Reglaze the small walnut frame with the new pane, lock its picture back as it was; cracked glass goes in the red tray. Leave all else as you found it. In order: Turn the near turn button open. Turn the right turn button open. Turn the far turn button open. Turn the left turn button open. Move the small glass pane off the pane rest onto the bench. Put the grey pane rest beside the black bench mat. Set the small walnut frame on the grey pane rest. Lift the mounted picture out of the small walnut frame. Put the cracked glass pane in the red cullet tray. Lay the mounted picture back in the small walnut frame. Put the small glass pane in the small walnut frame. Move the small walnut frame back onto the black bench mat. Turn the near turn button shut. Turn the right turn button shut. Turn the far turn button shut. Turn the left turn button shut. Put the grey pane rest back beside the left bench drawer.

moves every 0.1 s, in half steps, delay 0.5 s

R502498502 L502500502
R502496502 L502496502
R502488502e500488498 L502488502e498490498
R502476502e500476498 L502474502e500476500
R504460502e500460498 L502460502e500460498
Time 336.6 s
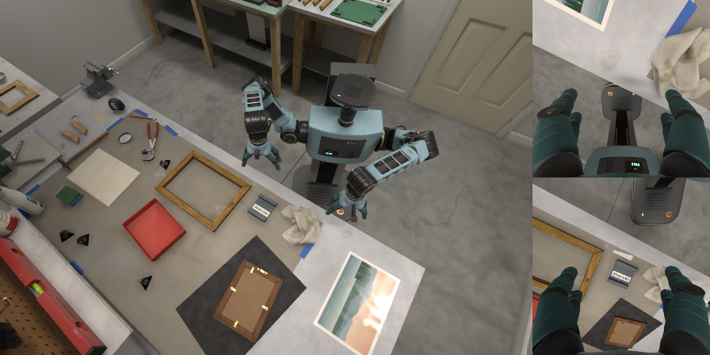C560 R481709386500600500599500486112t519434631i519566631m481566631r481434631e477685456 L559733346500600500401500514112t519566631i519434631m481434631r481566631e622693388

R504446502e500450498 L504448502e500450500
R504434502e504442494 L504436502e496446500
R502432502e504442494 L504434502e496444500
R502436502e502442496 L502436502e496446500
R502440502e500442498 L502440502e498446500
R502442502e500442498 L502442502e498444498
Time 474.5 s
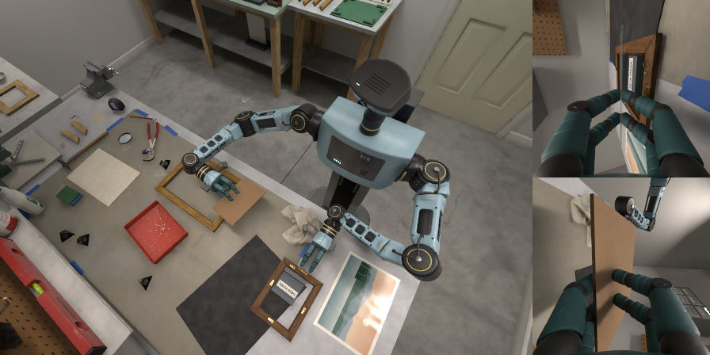C560 R455726359580517443514401490000t519486632i519496622m481495622r481486634e464722446 L521753299445531423518595525000t519505630i519494630m481494630r481505630e601705292

Rt500532480i500481488m500482489r500545463 L504504502506500496500t500502499i500496500m500496500r500502499
L504502500t500503499i500495501m500495501r500503499
Ri500482489m500483490r500545462 L504500500502500498500t500512499i500485501m500485501r500513499
L502500500502500498500t500514500i500484501m500485501r500514499
Rt500532479i500482490m500484491r500545461 L502500500t500509500i500491501m500491501
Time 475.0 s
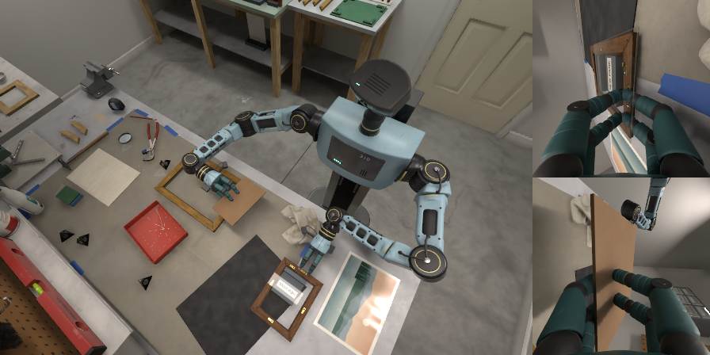C560 R455726359580517443514401490000t518486632i519496623m481496623r481486634e464722446 L522757299450552430530586542000t519508631i519494629m481494629r481508632e603703291

Lt500502501r500504500
Ri500483491m500484492r500545460 L504500502502500500500r500500501
L506500504
Rt500532478i500484491m500485493r500545459 L512500511r500498500
L515498519r500499500
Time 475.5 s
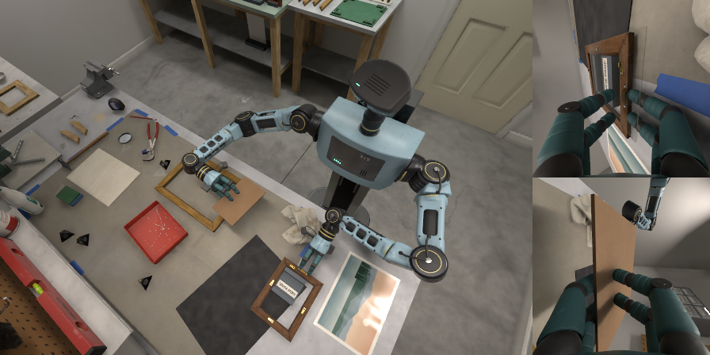C560 R455726359580517443514401490000t519486632i519496623m481496623r481486633e464722446 L522758299451554432532584544026t519521631i519479631m481480631r481520631e604703291

Ri500484493m500486494 L523498527
L527494531502500498500
Rt500532477i500485493r500546457 L529482533506500494500
L529466529512500491500t500504500i500496500m500496500r500504500
L527448533519500485500t500516500i500484500m500484500r500516500e510468494
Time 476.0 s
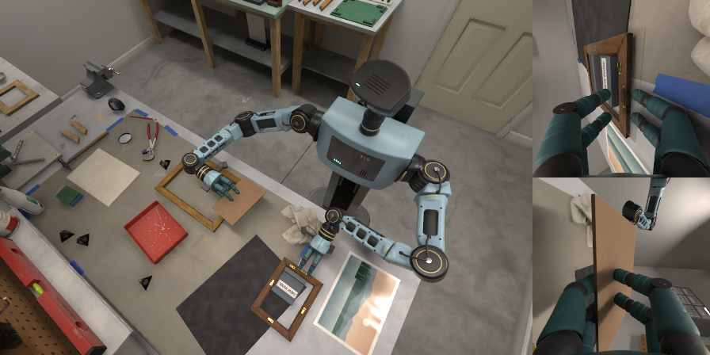C560 R455726359580517443514401490000t519487632i519497624m481497624r481487633e464722446 L522758300451555432532584545027t519521631i519479631m481479631r481522631e604703291

Rm500486494 L526434539525500481500t500516500i500484500m500484500r500516500e508456494
L524428555529500479500
L521430569529500479500
Rt499532477i500484493r500545456 L515442567525500483500
L512458555517500487500
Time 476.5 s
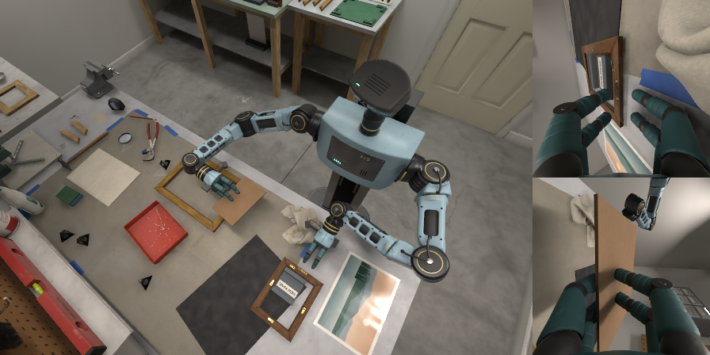C560 R455726359580517443514401490000t519488631i519498625m481498625r481488633e464722446 L527755306453559435534581548031t519524631i519476631m481476631r481523631e606702290

L508474536510500492500
L505486520
L504492510504500498500
hold
hold
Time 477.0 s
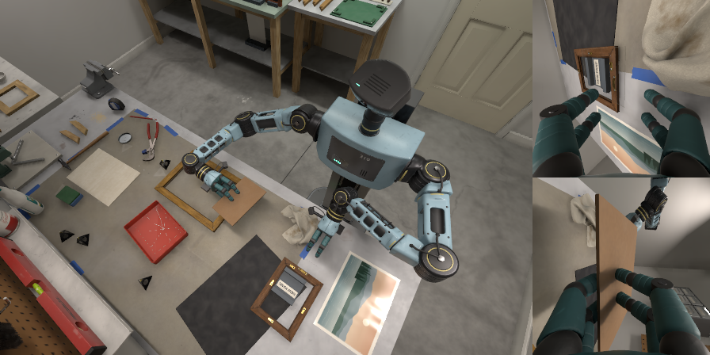C560 R455726359580517443514401490000t518488631i519499625m481499626r481488632e464722446 L531743318461575447544566561059t519538631i519462631m481462631r481538631e603695291

Rt501528479i500474485m500473484r500541458
Rt501518487i500460471m500457469r500529468
Rt501514490i500456467m500454466r500527472
R506500494t501511494i500464477m500462477r500523479 L502500500496500502500t500490500i500511500m500511500r500489500
R511500480t500507497i500470482m500468482r500518486 L500498500492500506500t500488500i500512500m500512500r500488500
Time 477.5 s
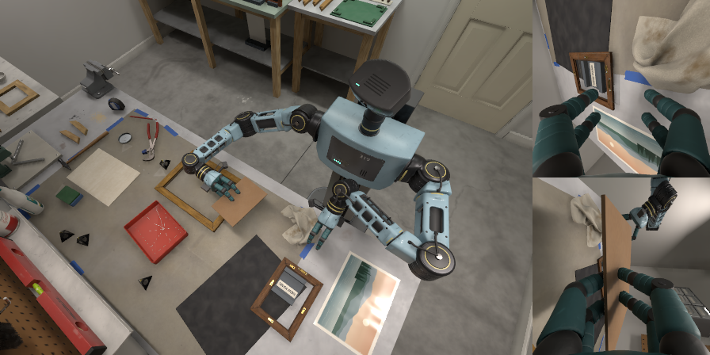C560 R455726359580517443514401490000t518496627i519508631m481510632r481498627e464722446 L532740321463578450546562564060t519538631i519462631m481462631r481538631e601695291

R522504459500498500500t500505499i500473485m500471485r500514491 L498494502483500511500t500488500i500512500m500512500r500488500
R533508431t500503499i500475486m500474486r500511494 L492490502475500519500t500496499i500506499m500506499r500494499
R542512410500496500500t500502500i500477488m500475488r500509496 L490488504465500524500t500497500i500503500m500503500
R547512396t501501501i500479489m500477489r500507497 L488486503461500528500t500499500e451488520
R549512390500496502500t501501501m500478489r500506498 L486486505457500530500i500501500m500501500r500499500e445488522
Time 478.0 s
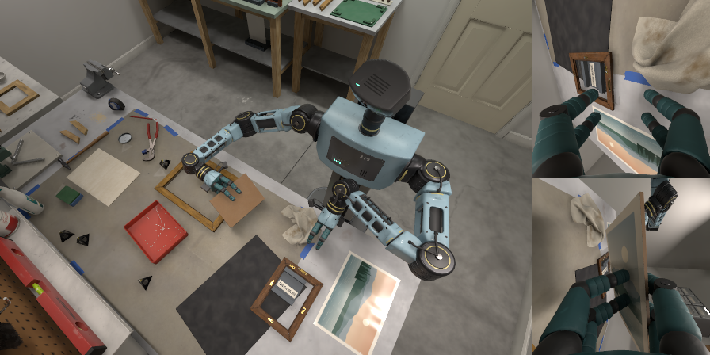C560 R455726359580517443514401490000t518503622i519513634m481514634r481505621e464723445 L531741321463578449545563563050t519533632i519467631m481467631r481533632e601695291

R551512388t500501501i500480490r500505499e504516412 L486486503457500532500e445488524
R553514390500498502500t500501500i500481490m500479489r500504499 L488488503461500530500e449490524
R555514392500498502500m500479490r500503500 L490488504469500525500e459496520
R560516401i500482491r500503500 L496492504479500517500e471494515
R566516411500498500500m500480490r500502500 Le486498507
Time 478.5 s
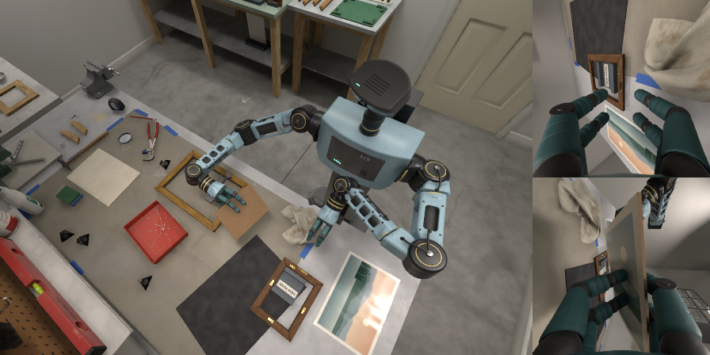C560 R461728344582516445513401491000t518500625i519512633m481514634r481503623e464728432 L529738321454561435536580549033t519524631i519475631m481475631r481525631e594693294

R570516421500498500500t500502500i500482491
R573514429i500481490r500503500
R575514433500498502500t500502500
R575516435
R575516437500498500500t500502499m500480490r500504499
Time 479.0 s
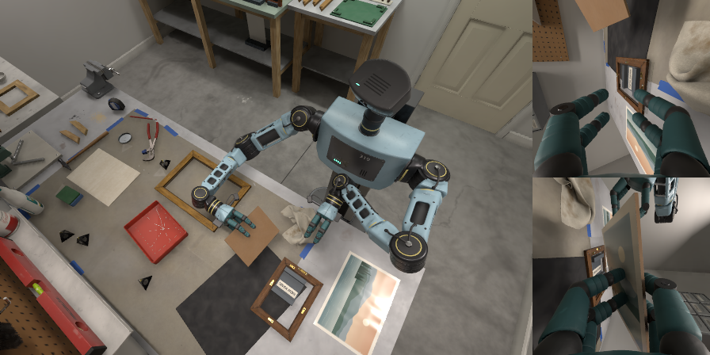C560 R472731322583517447514401491000t518498626i519511633m481513633r481501625e466731416 L526736321446536424521593529032t519524631i519476631m481476631r481524631e586692297

R575516437500498500500
R569514443
R554512454
R537508470
R523504483500500500500
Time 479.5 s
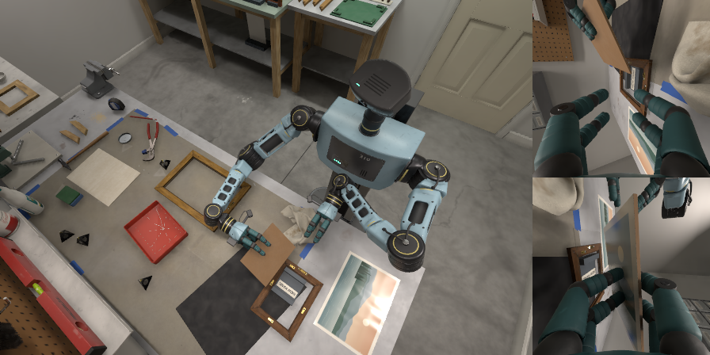C560 R486734308584517449515401491000t518496628i519510632m481511632r481498627e470733405 L526736322445534424520594528032t519524631i519476631m481476631r481524631e585692298

hold
hold
hold
Rt500504499m500482490
hold
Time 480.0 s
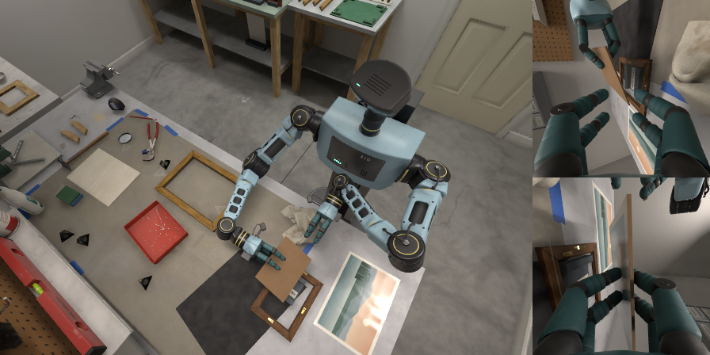C560 R496737298585517450515401491000t518494628i519508631m481509631r481495629e475734398 L526736321445534424520594528032t519524631i519476631m481476631r481524631e585692298

hold
R498506504 L502500500502500496500t500511500i500489500m500489500r500511500
R494514510502498498500 L504502500508500492500t500514500i500486500m500486500r500514500
R485530515504496496500e498496498 L508504500517500487500
R479540519504494496500 L512506501525500483500
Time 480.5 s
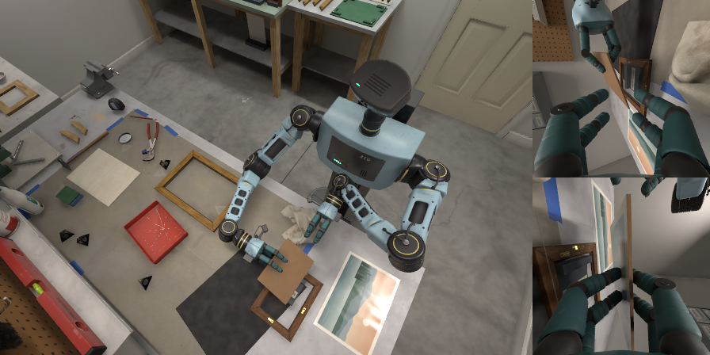C560 R497737298585517450514401491000t518494629i519508631m481509631r481494629e475734398 L526736321445534424520594528032t519524631i519476631m481476631r481524631e585692298

R479548517504496496500 L514508499529500479500
R485548513504496498500 L516508499533500477500
R492544510504498502500 L516508499535502476500
R496540506506498508500 L516510499535502476500
R496536506507498520500e500496494 L514510499533500475500e541502484
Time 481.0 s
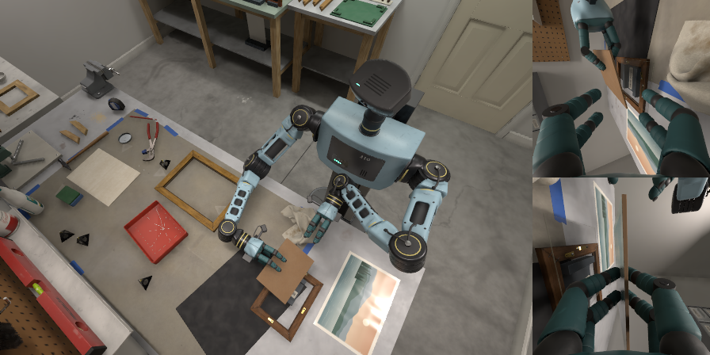C560 R496740299586516451513401490000t518493629i519508631m481508631r481493629e475734398 L527736321447541426524591533058t519537631i519464631m481464631r481536631e588692296

R496532506513498533500e486484501 L514510499531500477500
R498528506518498543500e478474505 L510506498527500481500
R498524506520498549500 L508504500521500485500
R500518504518498543500t500505498m500485492 L506502500
R500512502514500535500t500504498i500489494m500489494r500509496
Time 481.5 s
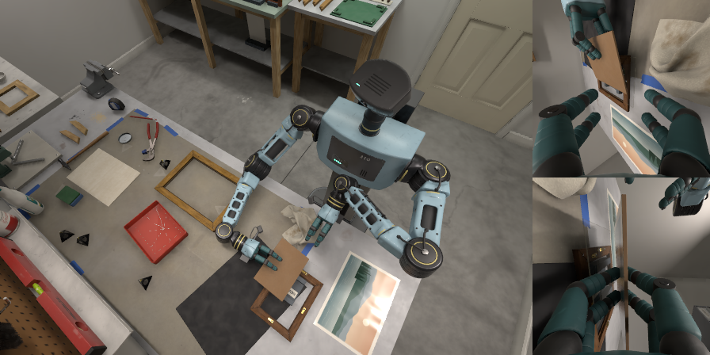C560 R493750301587518453514402488000t518493629i519507631m481508631r481493629e476735397 L530739321455565438538576552060t519538631i519462631m481462631r481538631e597694292

R500508502511500523500t500502499i500497499m500497499r500504499
R500506502505500514500t500500499i500502500m500502500r500500499
R502504502t500499499i500504500m500504500r500499499
Rt500497499i500505500m500505500r500497499
R502502502502500502500t500490501i500514501m500513501r500490500
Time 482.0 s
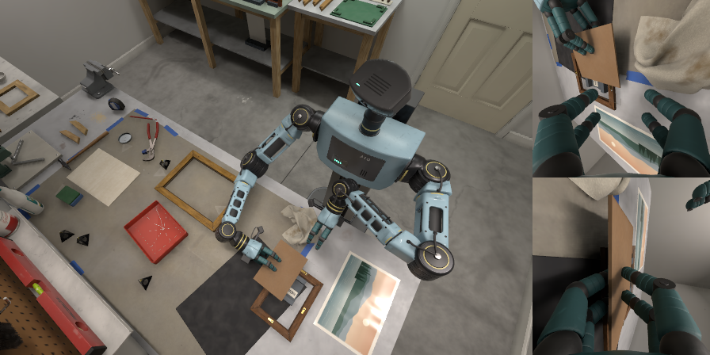C560 R492756302578546458540411478000t518491630i519507630m481506630r481491631e472730398 L531740321464578449546563563060t519538631i519462631m481462631r481538631e601694291

Rt500489501i500512501r500490500
Rt500493501i500508500m500508501
Rt500498500i500502500
Rr500499500
hold
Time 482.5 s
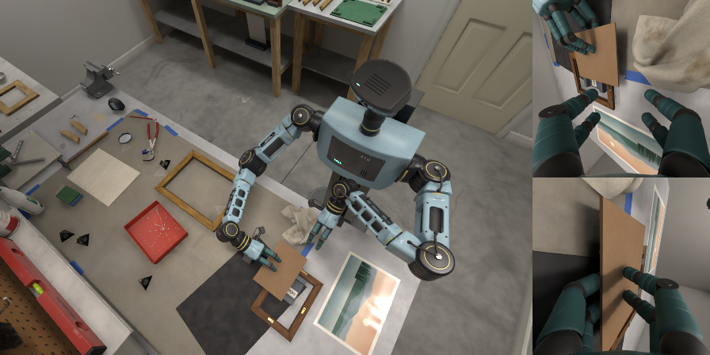C560 R492757302574554460547416475008t518487630i519511630m481511630r481487631e471729398 L531741321464578449546562563060t519538631i519462631m481462631r481538631e601694291

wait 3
R504500500500500502500 L502500502502500500500
R502500502
R498500504
R488498509
R477498515
R467498521
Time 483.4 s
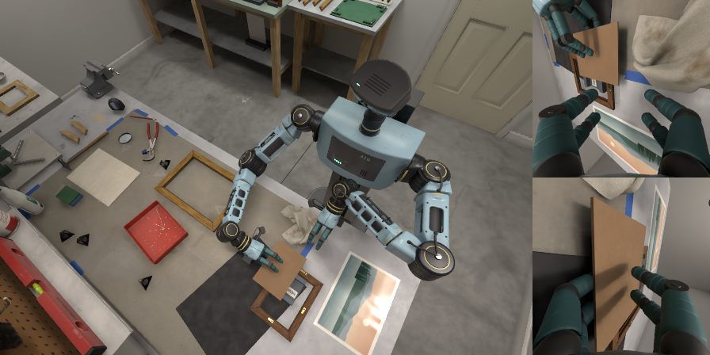C560 R492757302574555460548416474026t518479631i519521631m481521631r481479631e471729398 L531741321464578449546562563060t519538631i519462631m481462631r481538631e601694291

R459498524
R455492528500500502500
R453482528502500504500t500494500i500507500m500507500r500494500
R455456528504502508500t500482500i500519500m500519500r500482500
R459434526508502510500t500471500i500530500m500530500r500471500
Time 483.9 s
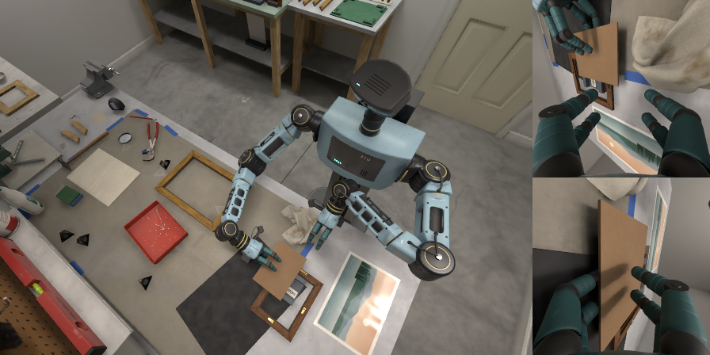C560 R489757304573555460548416474026t518479631i519521631m481521631r481479631e470729399 L531741321464579450546562564060t519538631i519462631m481462631r481538631e601694291

R471428521516510507500t500465500i500536500m500536500r500464500
R483440515524518499500t500474500i500529499m500529499r500471500
R496462508534528491500t500485499r500482499
R504482504539536484500i500508499e490482504
R508496502543540482500
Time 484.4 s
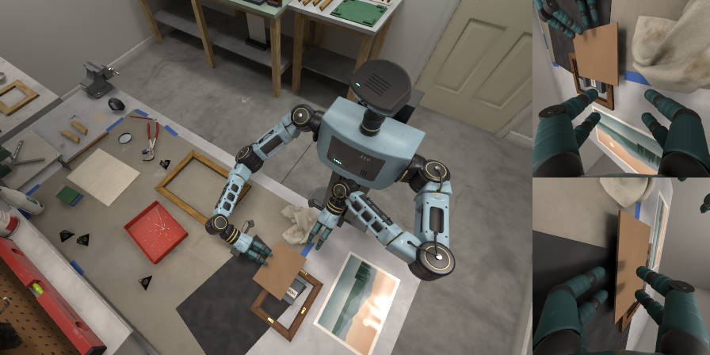C560 R479752309571558460551419472060t518461631i519537632m481537632r481463631e467726402 L531741321464579450546562564060t519538631i519462631m481462631r481538631e601694291

R508502502543544480500
R510504502543544480500
R510504502543544478500
R510504502543544478500
R510504502543546478500
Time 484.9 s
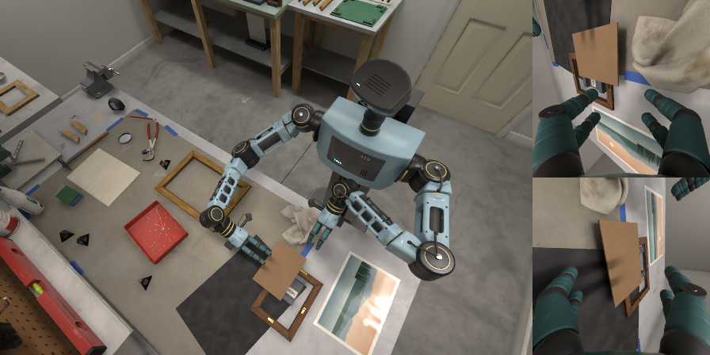C560 R477745311567563461539425446112t518434631i519566631m481565631r481434631e464721404 L531741321464579450546562564060t519538631i519462631m481462631r481538631e601694291

R510504502543546478500
R512504503541546478500
R510504500541546478500
R510506502541546480500
R510506500541548480500
